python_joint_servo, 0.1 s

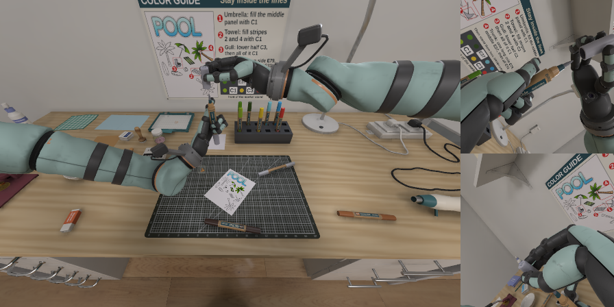R joints 127 65 -94 101 -125 -15 -32, 582 42 340, -31 95 -7, 95 31 7, 8, tips 13 28 105, 20 47 106, 6 49 105. L joints 121 57 -117 113 -40 -77 -77, 581 -6 245, -4 -90 43, -100 0 -10, 0, tips 54 -81 66, 19 -38 48, 4 -37 45. Torso joints 89. Base. Head 0 23. Camera 275 0 432, 72 0 -69, 0 -100 0
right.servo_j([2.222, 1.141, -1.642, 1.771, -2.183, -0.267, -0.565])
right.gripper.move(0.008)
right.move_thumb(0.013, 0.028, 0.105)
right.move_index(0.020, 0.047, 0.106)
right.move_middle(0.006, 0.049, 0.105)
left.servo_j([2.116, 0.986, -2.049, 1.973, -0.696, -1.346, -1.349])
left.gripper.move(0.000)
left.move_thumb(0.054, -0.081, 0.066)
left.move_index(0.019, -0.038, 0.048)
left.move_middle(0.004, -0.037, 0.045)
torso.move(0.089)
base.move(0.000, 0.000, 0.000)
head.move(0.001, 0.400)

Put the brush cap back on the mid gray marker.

right.servo_j([2.237, 1.142, -1.652, 1.768, -2.185, -0.271, -0.551])
right.gripper.move(0.000)
right.move_thumb(0.014, 0.042, 0.100)
right.move_index(0.019, 0.040, 0.103)
right.move_middle(0.005, 0.043, 0.102)
left.servo_j([2.116, 0.986, -2.049, 1.972, -0.696, -1.345, -1.348])
left.move_thumb(0.054, -0.080, 0.067)
left.move_index(0.019, -0.041, 0.046)
left.move_middle(0.004, -0.041, 0.044)
